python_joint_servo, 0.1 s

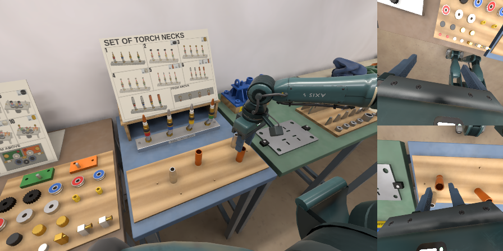R joints 110 76 -122 115 -91 76 24, 383 -362 894, 0 0 -100, -24 97 0, 41. L joints 5 107 12 124 113 -94 36, 314 364 1067, 0 0 -100, 0 -100 0, 110. Torso joints 378. Base. Head -24 41. Camera 106 -34 1314, 69 -31 -65, -41 -91 0
right.servo_j([1.919, 1.326, -2.136, 2.006, -1.590, 1.325, 0.419])
right.gripper.move(0.041)
left.servo_j([0.085, 1.863, 0.202, 2.169, 1.975, -1.636, 0.629])
left.gripper.move(0.110)
torso.move(0.378)
base.move(0.000, 0.000, 0.000)
head.move(-0.419, 0.714)

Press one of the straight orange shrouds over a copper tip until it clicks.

right.servo_j([1.876, 1.313, -2.148, 1.992, -1.614, 1.279, 0.426])
left.servo_j([0.081, 1.867, 0.204, 2.168, 1.976, -1.633, 0.628])
